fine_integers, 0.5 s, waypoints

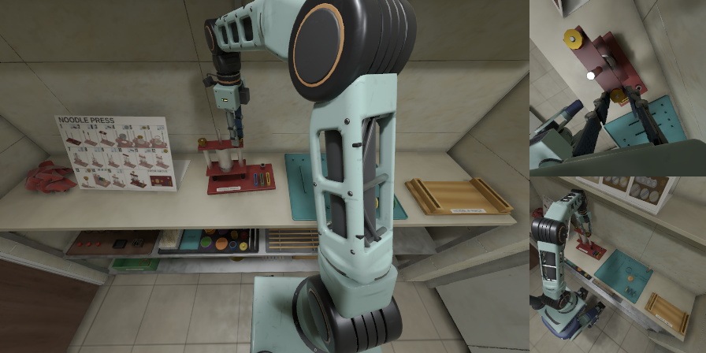R 511 242 238, 0 0 -100, 97 -23 0, 38. Base. Camera -2 137 616, 65 1 -76, 2 -100 0
51118,24219,23791,24581,19517,-3,3810,0,0,0

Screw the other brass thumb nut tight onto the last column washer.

51112,24219,23800,24566,19539,1,2010,-6,-11,0
